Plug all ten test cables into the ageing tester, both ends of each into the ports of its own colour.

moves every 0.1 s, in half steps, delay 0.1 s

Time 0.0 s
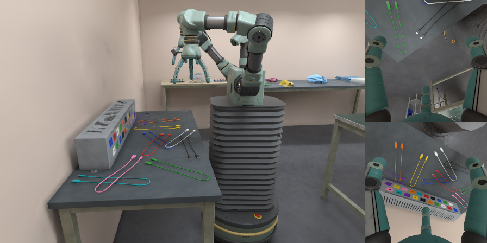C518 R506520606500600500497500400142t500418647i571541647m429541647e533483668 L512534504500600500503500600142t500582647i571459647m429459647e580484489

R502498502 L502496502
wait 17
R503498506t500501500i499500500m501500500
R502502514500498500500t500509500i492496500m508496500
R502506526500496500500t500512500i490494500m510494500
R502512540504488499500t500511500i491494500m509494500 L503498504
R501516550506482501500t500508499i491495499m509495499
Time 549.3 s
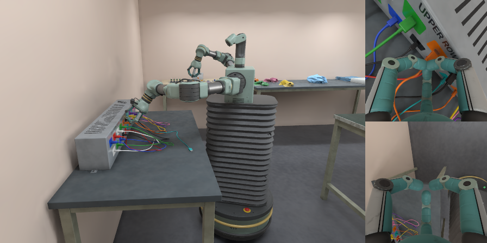C518 R520558747468592521577538449013t500486632i512507632m487508633e599524765 L427598550440578482420440511000t500507632i507498632m494499633e510548508

hold
hold
hold
hold
hold
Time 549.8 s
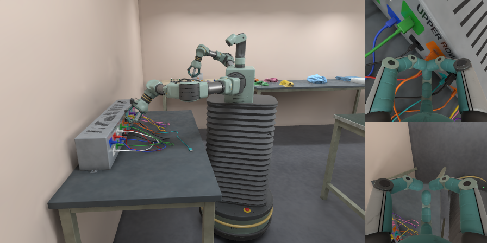C518 R520558747468592521577538449013t500486632i512507632m487508633e599524765 L427598550440578482420440511000t500507632i507498632m494498633e510548509

L491498495
L487498494
L481496495
L479496493
L475494493
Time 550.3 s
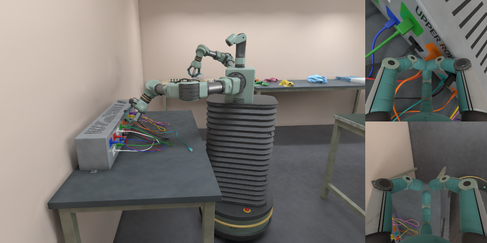C518 R520558747468592521577538449013t500486632i512507632m487508633e599524765 L426598550440578482420441511000t500506632i507498632m494498633e510548509

L471492492m527514473
L471496494i476513476
L475500495
L483500494t500485485
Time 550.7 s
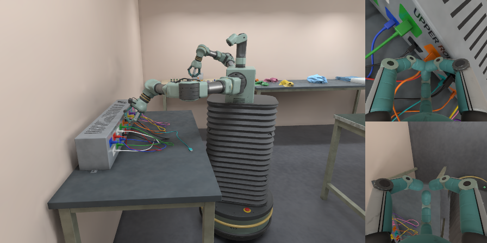C518 R521558747468592521577538449013t500486632i512507632m487508633e599524765 L425598550440578482420441511000t500504632i507495632m494496632e509548510

L491498495
L497500496
L504500497
L504500497
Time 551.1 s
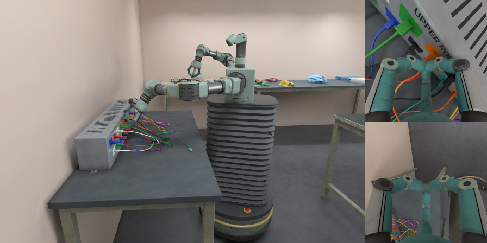C518 R520558747468593521577538449013t500486632i512507632m487508633e598524765 L425598550440578482420441511000t500505632i507496632m494497633e509549509

Li475514475
Lm527515472
hold
L500496498
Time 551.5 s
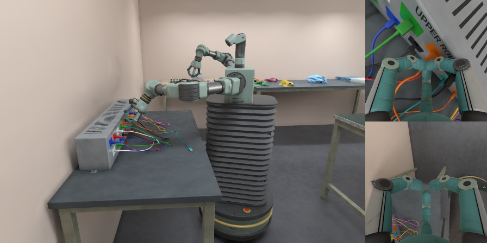C518 R520558747468592521577538449013t500486632i512507632m487508633e599524765 L426598549439578482420440511000t500506632i507497632m494498633e510549509

Lm527514472
L504498497t500489489i482509483m520510481
L508500499t500502496i496501494m505501493
L512500498t500510501i506495500m493495499
L514500500t500510501i508493501m491493500
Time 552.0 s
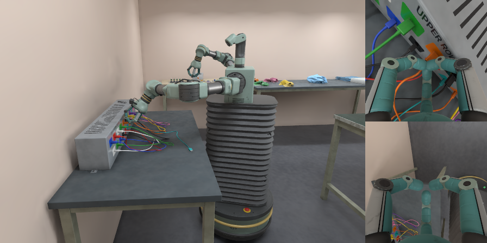C518 R520558747468593521577538449013t500486632i512507632m487508633e599524765 L426599549439577482421440511000t500509631i507497630m493498631e510549508

L516498500t500508502i508493502m490492501
L516494500i505497501m494496501
L516488500m498499500
L518480501m501500500
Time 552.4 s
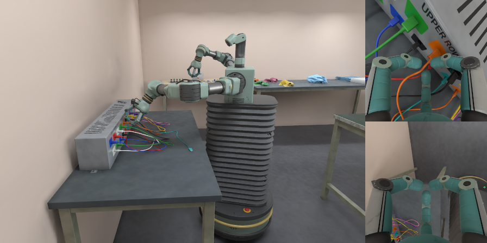C518 R520558747468592521577538449013t500486632i512507632m487508633e599524765 L428598549439577482421440511019t500517633i515491632m484491632e511549507

L530466500
L544458496500498500500
L563462487500490500500
L576474481502480500500t500497499i497501500m502502500e527484476
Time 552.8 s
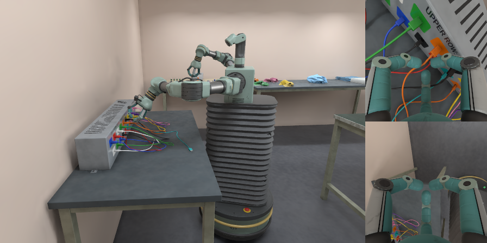C518 R520558747468593521577538449013t500486632i512507632m487508633e599524765 L434593549439577482421440510019t500517633i515491632m485491632e513547505

L581490475504468499500t500495497i494503496m506504496e522484483
L577502473506460499500t500498500i498501500m502502500
L571508472506454497500t500495497i493504495m507504495
L569512474506452497500t500502501i502499502m498499502
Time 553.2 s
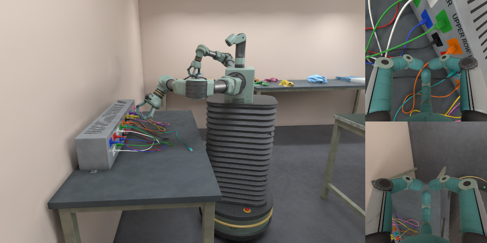C518 R520558747468593521577538449013t500486632i512507632m487508633e599524765 L447592545444578473420440494011t500514631i511493631m489494631e518544502

L569512472506450499500t500501501i502499502m498499502
L569514472506450499500e500484502
L569514470506450501500e502476502
L569514470506452501500e504476501
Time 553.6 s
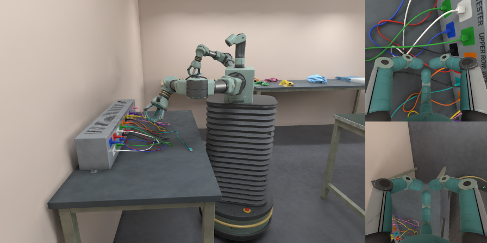C518 R520558747468593521577538449013t500486632i512507632m487508633e599524765 L459594540454579461425441469013t500515632i512492632m488493632e519544501

L569514472504452501500e502484502
L569514470506450499500e506490497
L569514470506450501500e507496495
L569514470506450501500e511498490
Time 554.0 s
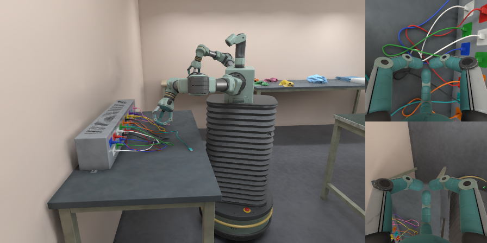C518 R520558747468593521577538449013t500486632i512507632m487508633e599524765 L472598534468581451440442444013t500515632i513492632m488493632e521540500

L569514470504452501500e511498492
L569514470504452501500e513496492
L569514470505452503500e518496487
L569514470505450503500e520496487
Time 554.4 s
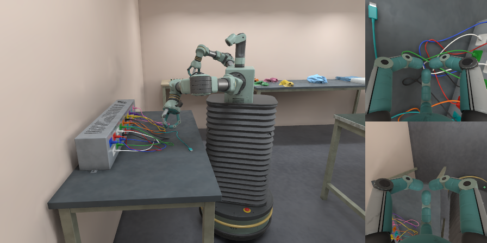C518 R520558747468593521577538449013t500486632i512507632m487508633e599524765 L482600529480582446457443430013t500515632i513492632m488493632e523540498

L567514471505450505500
L567516471503450504500
L567516471503452504500
L565520471503452504500
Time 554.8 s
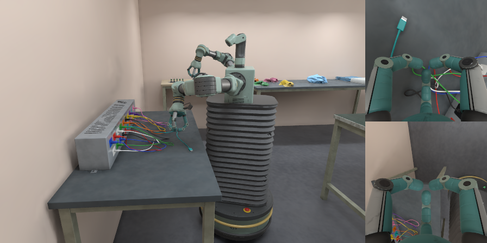C518 R520558747468593521577538449013t500486632i512507632m487508633e599524765 L496603524496583444484444419013t500515632i513492632m488493632e529541494

L559524474503452506500
L553526476503450506500
L542530480503452506500
L532532483501452506500
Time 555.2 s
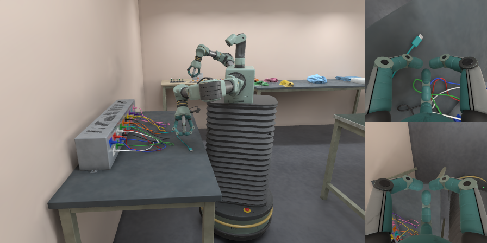C518 R520558747468592521577538449013t500486632i512507632m487508633e599524765 L505608519509584446510446417013t500515632i513492632m488493632e534546491

L521536489501462504500
L513538494500472502500
L506528497
L502514500500494502500
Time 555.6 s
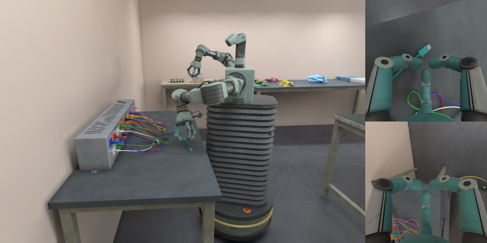C518 R520558747468593521577538449013t500486632i512507632m487508633e599524765 L508614518517584449526446420013t500515632i513492632m488493632e535548490

hold
hold
hold
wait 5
L507508495500502500500
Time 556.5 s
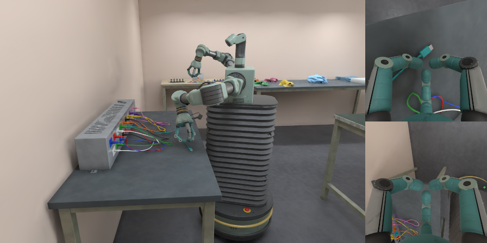C518 R520558747468592521577538449013t500486632i512507632m487508633e599524765 L508615518517584449527446420013t500515632i513492632m488493632e535549490

L515520490500506500500
L516532488500508500500
L514534488500508500500
L509532493
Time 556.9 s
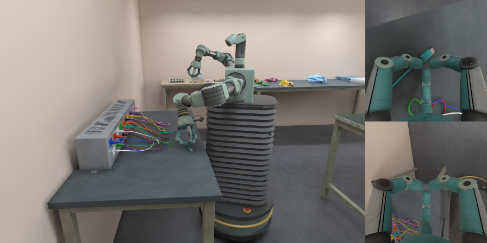C518 R520558747468593521577538449013t500486632i512507632m487508633e599524765 L509619517515584449525446419013t500515632i513492632m488493632e536550490

L506524497t500496500i497502500m504502500
L502516500t500495500i496503500
L502510502t500495500m504502500
L502506502t500496500i496503500m504503500
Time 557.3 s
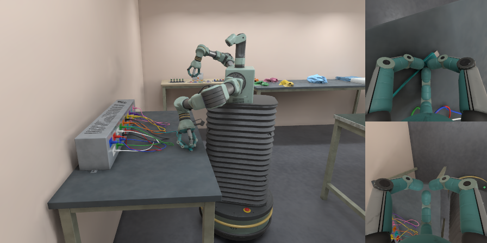C518 R520558747468593521577538449013t500486632i512507632m487508633e599524765 L510624516515584448523446419006t500510632i510495633m491495633e536552490

L502504502t500496500i495502500m504502500
L500504502t500501500i499499500m505502500
Lt500501500m506502499
Lm506502499
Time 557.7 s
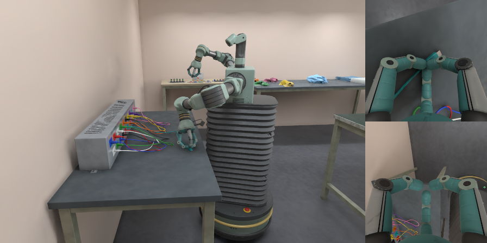C518 R520558747468592521577538449013t500486632i512507632m487508633e599524765 L510624517515584448524446419002t500509632i509497633m492497633e536552490

Lm506502499
Lm506502499
Lt500493495i490503493m511504491
L504498497t500486490i482508485m519509481
L504496497t500481484i476511476m524512471
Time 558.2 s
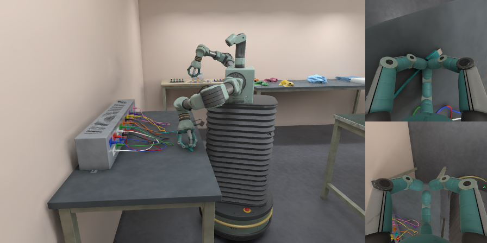C518 R520558747468593521577538449013t500486632i512507632m487508633e599524765 L510624517515584449524446419000t500510632i509498632m495499634e535552490

L502494498t500482485i476511477m525512472
L502492500t500482485
L502492500
L502492500t500482485
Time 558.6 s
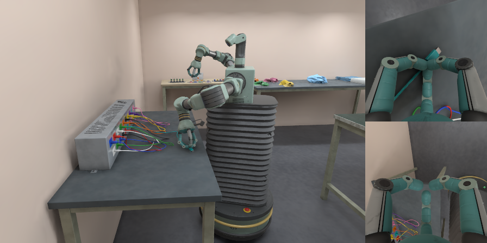C518 R520558747468592521577538449013t500486632i512507632m487508633e599524765 L510624517515584448524446419000t500508632i508498631m495500633e536551490

L502492500
L502488500
L502482500i476511477
L502474500
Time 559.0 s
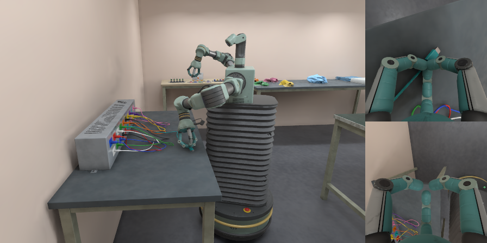C518 R520558747468592521577538449013t500486632i512507632m487508633e599524765 L510623517515584448523446419000t500508632i508498631m495500633e536551490

L502468500
L502464500t500482484
L502468500
L502474500
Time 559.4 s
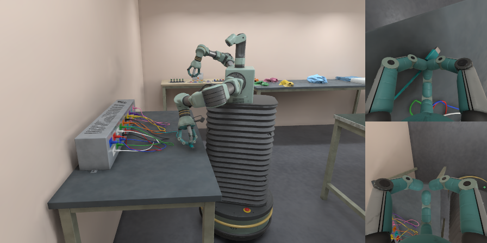C518 R520558747468593521577538449013t500486632i512507632m487508633e599524765 L510618517515584448524446419000t500508632i507498631m495500633e537550489

hold
hold
hold
hold
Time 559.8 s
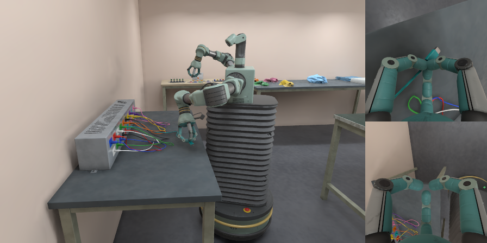C518 R520558747468593521577538449013t500486632i512507632m487508633e599524765 L510615517515584448524446419000t500508632i507498631m495500633e538550489

L491478507500510500500
L480456519498520500500
L466436545498534500500e450454529
L459430566498540498500e427436544
L460438574498538498500e422428551
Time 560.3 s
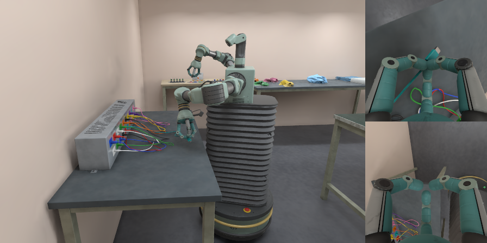C518 R520558747468592521577538449013t500486632i512507632m487508633e599524765 L507610519510584447516446417000t500508632i507498631m495500633e535547490

L465450569498530498500e427440557
L470464563498526500500
L473468564498524500500
L471464581498532500500e431454570
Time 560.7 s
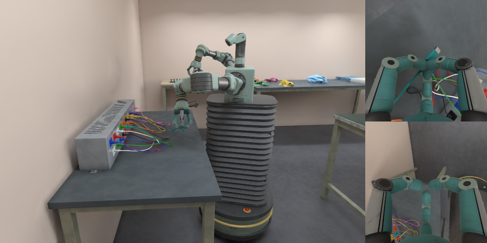C518 R520558747468593521577538449013t500486632i512507632m487508633e599524765 L499600533498583444497444417000t500508632i507498631m495500633e520535501

L472458601498538500500e423444587
L472454617498544500500e421442602
L473454623498546500500
L475454623498546500500
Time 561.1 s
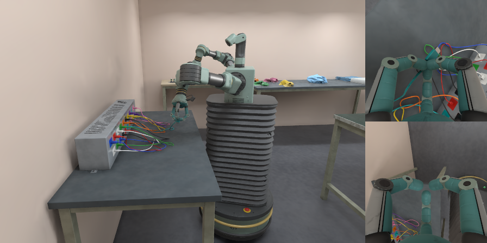C518 R520558747468593521577538449013t500486632i512507632m487508633e599524765 L494593550486582445478443421000t500508632i507498631m495500633e507525518

L477456622498546500500
L478456620498546502500
L480456620498548502500
L478458620498548502500
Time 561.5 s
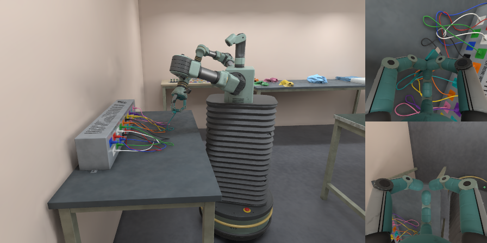C518 R520558747468593521577538449013t500486632i512507632m487508633e599524765 L489586572470581449458441431000t500508632i507498631m495500633e498518537

L474460619498548502500
L466466616498546502500
L455472609498546502500
L439484601500546502500
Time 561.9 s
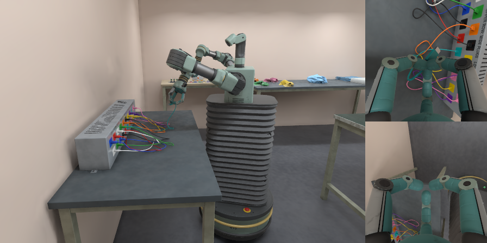C518 R520558747468593521577538449013t500486632i512507632m487508633e599524765 L483580593457580458441440446000t500508632i507498631m495500633e495512553

L426494591500548502500
L412508579500548502500
L400518564499548504500
L392528553499548504500
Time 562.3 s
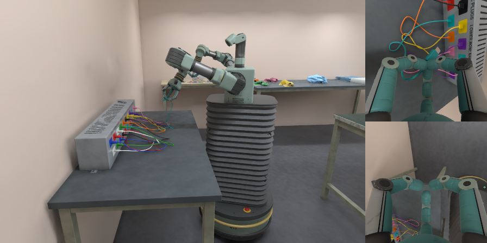C518 R520558747468593521577538449013t500486632i512507632m487508633e599524765 L472579608447580470430439462000t500508632i507498631m495500633e494513558

L387536544501548504500
L386542534501548504500
L386548526501546504500
L393556513501546504500
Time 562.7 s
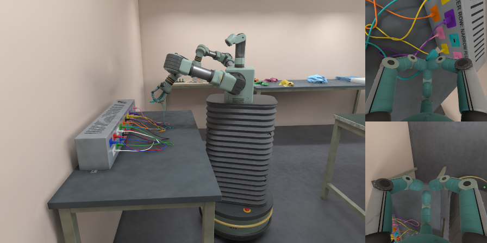C518 R520558747468593521577538449013t500486632i512507632m487508633e599524765 L453584617440579485423438483000t500508632i507498631m495500633e491521558

L403558501501544504500
L416552491501534504500
L430540490
L446524489
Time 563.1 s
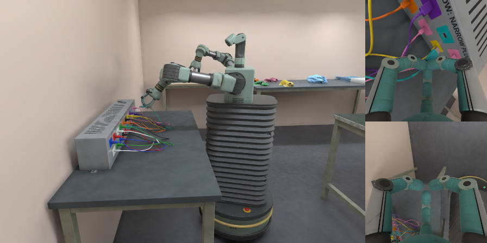C518 R520558747468593521577538449013t500486632i512507632m487508633e599524765 L434595620437578502423437505000t500508632i507498631m495500633e488534552

L463510493502502502500
L479502497
hold
hold
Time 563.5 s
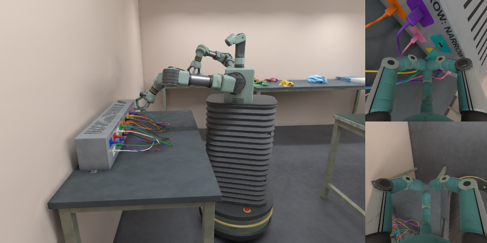C518 R520558747468593521577538449013t500486632i512507632m487508633e599524765 L427597619436577503423436505000t500508632i507498631m495500633e488537552

hold
hold
hold
L501498496
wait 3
